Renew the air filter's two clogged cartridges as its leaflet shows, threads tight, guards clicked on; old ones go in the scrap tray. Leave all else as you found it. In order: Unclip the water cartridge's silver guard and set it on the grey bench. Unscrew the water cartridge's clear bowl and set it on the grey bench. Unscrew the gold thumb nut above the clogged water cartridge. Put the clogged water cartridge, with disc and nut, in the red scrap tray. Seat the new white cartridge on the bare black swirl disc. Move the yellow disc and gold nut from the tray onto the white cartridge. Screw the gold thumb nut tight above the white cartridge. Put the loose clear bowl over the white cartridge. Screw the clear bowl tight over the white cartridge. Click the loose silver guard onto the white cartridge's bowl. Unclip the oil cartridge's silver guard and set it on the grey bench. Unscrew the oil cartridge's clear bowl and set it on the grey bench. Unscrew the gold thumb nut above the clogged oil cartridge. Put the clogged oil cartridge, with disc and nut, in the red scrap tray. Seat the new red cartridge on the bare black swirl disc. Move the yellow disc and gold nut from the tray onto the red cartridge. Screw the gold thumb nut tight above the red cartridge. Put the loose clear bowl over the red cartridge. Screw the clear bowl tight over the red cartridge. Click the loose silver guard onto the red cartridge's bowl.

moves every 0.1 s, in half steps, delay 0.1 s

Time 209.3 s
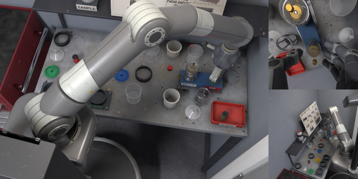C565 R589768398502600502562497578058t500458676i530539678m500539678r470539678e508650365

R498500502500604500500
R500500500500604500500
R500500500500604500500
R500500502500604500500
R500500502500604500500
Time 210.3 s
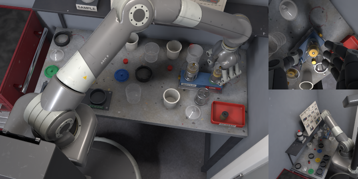C565 R589768399501600498543498410058t500458676i530539678m500539678r470539678e499659385

R502500500500604500500
R500500500500604500500
R500500500500604500500
R500500498500604500500
R500502498500604500500
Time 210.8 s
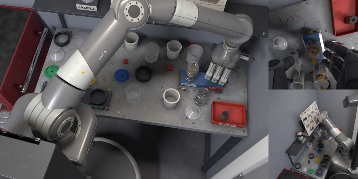C565 R589768399499600499447498415058t500458676i530539678m500539678r470539678e497667391

R500500498500604500500
R500500500500604502500
R500500500500604502500t500504500i500496500m500496500r500496500
R500502498500604500500t500512500i500489500m500488500r500489500
R500500498500596500500t500512500i500489500m500488500r500489500
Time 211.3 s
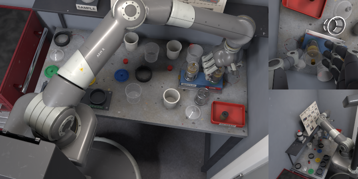C565 R590768398497600500400497500056t500459676i530538678m500539678r470538678e495676396

R500500498500558500500t500502500i500499500m500499500r500499500
R502500498500520500500t500504499i500501500m500499499r500501500
R502500498t500508497i500500499m500495498r500500499
Rt500510497i500497499m500493498r500497499
Ri500497499m500492498
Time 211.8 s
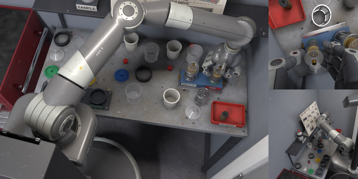C565 R590768398498600502411497545045t500466676i530531678m500534678r470531678e494680398

Rt500509498i500496500m500490498r500496500
Rt500509498m500489498
Ri500497500r500497500
Rt500510498i500498500m500488498r500498500
Ri500498500r500498500
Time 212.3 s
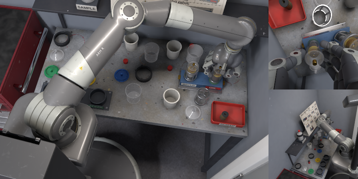C565 R590768398498600502411497545043t500468675i530525677m500535678r470526677e495680398

hold
R498498502
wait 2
R500498502500456500500e498494498
R500498502500410500500
R499498504500394500500
R497498504500394498500
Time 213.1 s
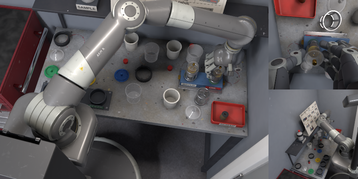C565 R590768398497600501400497503043t500468676i530524677m500534679r470524677e495678397

R497498504500394498500
R497498504500394500500t500511497i500499499m500487497r500499499
R495498503500394500500
R495498503500394500500
R493498503500394500500
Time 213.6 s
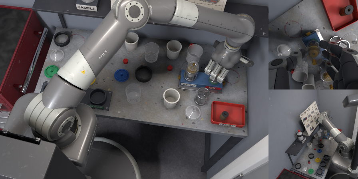C565 R590768399498600499444498417043t500468676i530523676m500534679r470523676e497669392

R493498503500394500500
R492498500500394500500
R492498500500394500500
R492498499500394500500
R493498497500394500500
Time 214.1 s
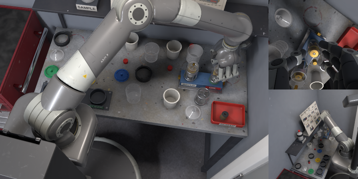C565 R590768399501600498540497408043t500468676i530523676m500535679r470523676e499661386

R493498497500394502500
R495498495500394502500
R495498493500394500500
R495498493500394500500
R497498493500394502500
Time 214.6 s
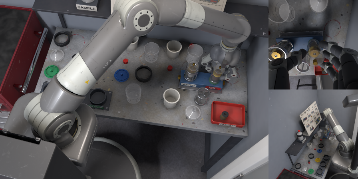C565 R589767399503600499599497486043t500469675i530523676m500536679r470523676e502653377

R499498494500394502500
R499498494500394502500
R501498494500394500500
R501498496500394500500
R501498496500396502500
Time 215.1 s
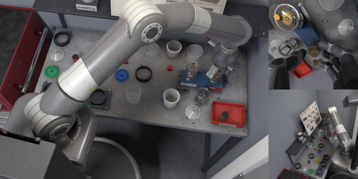C565 R589767398502600501564497577043t500469675i530523676m500536679r470523676e507649367

R502498498500396502500
R502498498500396502500
R502498498500396500500
R502498500500396500500e514506480
R502498502500396500500
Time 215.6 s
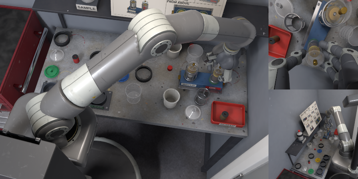C565 R590767398500600503470497595043t500469675i530523676m500536679r470523676e512650357

R502498502500396500500
R500498502500394500500
R499498504500394500500
R499498504500396500500
R497498504500404500500t500507499m500489498
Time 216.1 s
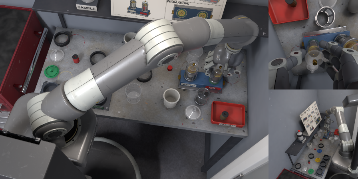C565 R590767398498600501403497525043t500468676i530523676m500535679r470523676e517652352

R495498503500440500500t500503499m500496499
R494498501t500499500i500501500m500501500r500501500
Rt500499500i500502500m500503500r500502500
Rt500498499i500504500m500504500r500504500
Rt500497499i500505500m500505500r500505500
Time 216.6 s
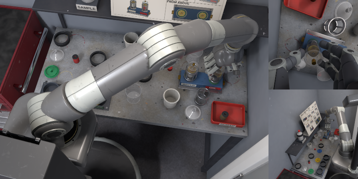C565 R590767398497600500401498488048t500465676i530524676m500536679r470525676e518653349

Rt500494499i500511501m500505499r500511501
Rt500493500i500511502m500502500r500511502
Rt500496500m500500499
Ri500505501m500499500r500505501
hold
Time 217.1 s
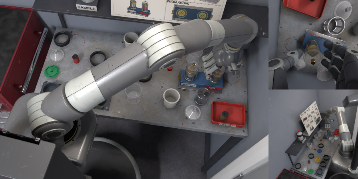C565 R590767399497600500401497489058t500458676i530537678m500540678r470537678e518653349

R500500500500506500500m500499500
R500500500500544500500
R498500500500584500500
R498500500500602500500
R498498500498606500500
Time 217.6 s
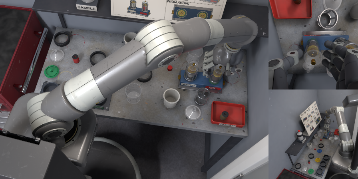C565 R589767398498600501405497531057t500458676i530538678m500539678r470538678e517652351

R498498500498604500500
R498500500500604500500
R498500498500604500500
R500500500500604500500
R498500500500604500500
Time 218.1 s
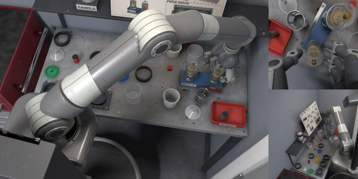C565 R589767398500600502476498597057t500458676i530538678m500539678r470538678e513650358

R498500500500604500500
R498498500500604500500
R500498502498604500500
R500500502498604500500
R500500502500604500500
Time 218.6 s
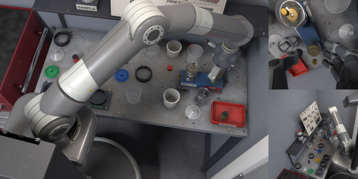C565 R589767398501600501570498572057t500458676i530538678m500539678r470538678e508650366

R498500500500604500500
R498500500500604500500
R500500502500604498500
R502500502500604498500
R500500502500604500500
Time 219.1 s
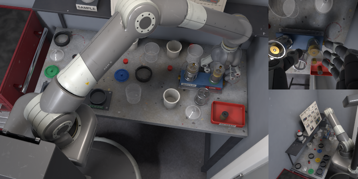C565 R589767399502600499598498479057t500458676i530538678m500539678r470538678e503652375

R500500502500604500500
R500500500500604500500
R500500500500602500500
R502500500500604500500
R502500500500604500500e488534532
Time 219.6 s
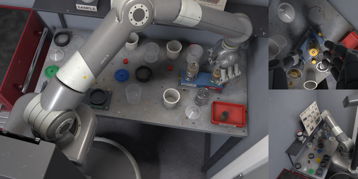C565 R589767399500600498534498406057t500458676i530538678m500539678r470539678e499659384

R500502500500604500500
R500502500500604500500
R500500498500602500500
R502500498500604500500
R500500500500604500500
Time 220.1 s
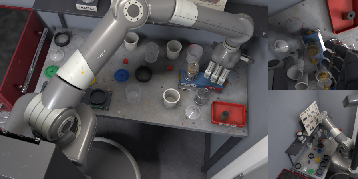C565 R589767399499600499439498421057t500458676i530538678m500539678r470539678e497667391

R500500500500604500500
R500500498500604500500
R500502498500604502500t500504500i500496500m500496500r500496500
R500500498500604502500t500512500i500488500m500488500r500488500
R500500498500596500500m500488500
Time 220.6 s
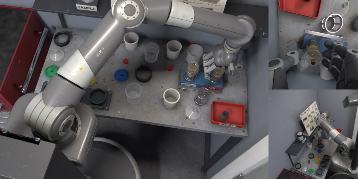C565 R590767398497600501401497510054t500460676i530537678m500537678r470537678e495676396

R500500498500558500500t500501500i500499500m500499500r500499500
R502500498500518500500t500503499i500501500m500498499r500501500
R502502498500502500500t500508497i500500499m500496498r500500499
Rt500510497i500496499m500493498r500496499
hold
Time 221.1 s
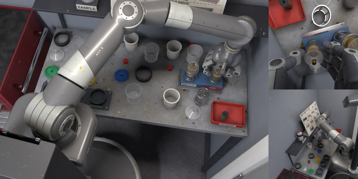C565 R590767398498600502411497545044t500466675i530530678m500534678r470530678e494680398

Rt500510498i500496499m500490498r500496499
R500498500500492500500
R500498502500456500500
R500498502500416500500i500498500m500489498r500498500
R500498502500400500500
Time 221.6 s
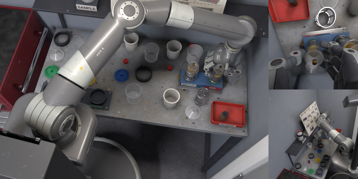C565 R590767398497600501403497523043t500467675i530526677m500534678r470526677e495678397

R499498504500396498500
R497498504500396498500e502474490
R495500503500396500500
R495500503500396500500
R495500503500398500500
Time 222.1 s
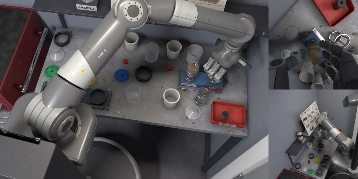C565 R590767399498600499429498430043t500467675i530524677m500534678r470524677e497671393

R493500503500398500500
R493498503500396500500
R494500501500396500500
R492500500500398500500
R492500499500398500500
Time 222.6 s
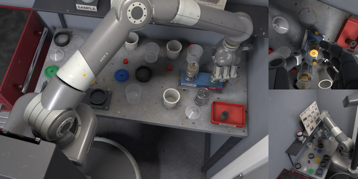C565 R590767399501600498520497402043t500468675i530524677m500534678r470524677e498662387

R493500497500396502500t500510498i500499500m500487498r500499500
R493500497500396502500
R495500495500398502500
R495500495500398502500
R495500493502398502500i500499500m500484497r500499500
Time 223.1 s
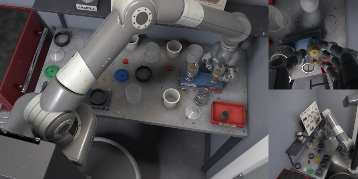C565 R589767399502600498593497464043t500469675i530523677m500536679r470523677e501655379

R497500493502396502500
R497500493500396500500
R499500494500398500500
R499502496500398502500
R501500496500396502500
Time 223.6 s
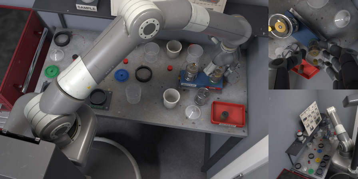C565 R589767398503600501581497558043t500469676i530523677m500536679r470523677e505649369

R501500496500396502500
R503502496500398502500
R502502498500398500500
R502500498500396500500
R502500500498396500500
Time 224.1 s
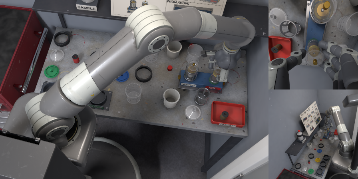C565 R589767398501600503495497600043t500469676i530523677m500535679r470523677e511649360

R502502500498396500500
R502502502500396500500
R502502502500398500500
R502502502500398500500
R500502502500396500500
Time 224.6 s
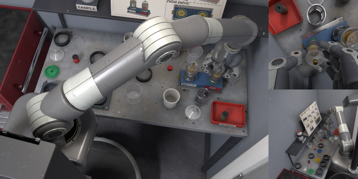C565 R590766398499600502413498550043t500469676i530523677m500535679r470523677e516651353

R500500502500404500500
R500498502498442500500
R500494502500480500500
R500490502
R500488500500502500500
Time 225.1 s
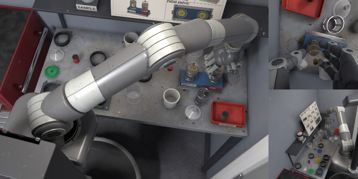C565 R590766399498600500400498495043t500469676i530523677m500535679r470523677e518653349

R500492500
hold
hold
R500484500500506500500
R500466500500512500500
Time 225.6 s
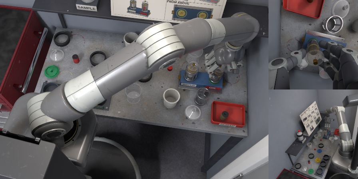C565 R590764398498600500400498496043t500469676i530523677m500535679r470523677e518652349

R500446500500514500500
R498436498500514500500
R495434495500516500500
R485438491500514502500
R460448476500514502500
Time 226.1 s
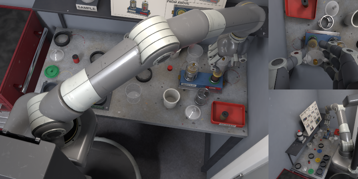C565 R589749398498600501401498510043t500469676i530523677m500535679r470523677e513645348

R434460461500514500500
R415476455500514500500
R406490460500514502500
R404506470498514502500
R401516483498514502500
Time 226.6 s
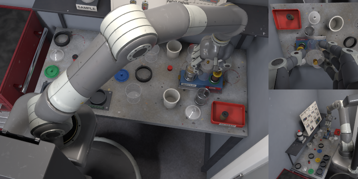C565 R569742388499600501403498523043t500469676i530523677m500535679r470523677e499627340

R402530500500514502500
R410544514500514502500
R423558522500514502500
R434570528500514502500
R449582525500514502500
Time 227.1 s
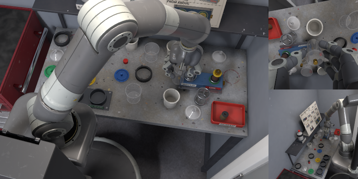C565 R545754390498600501407498537043t500469676i530523677m500535679r470523677e488619341

R464588520500514500500
R479576512500514500500
R491556504500514500500
R498530502
hold
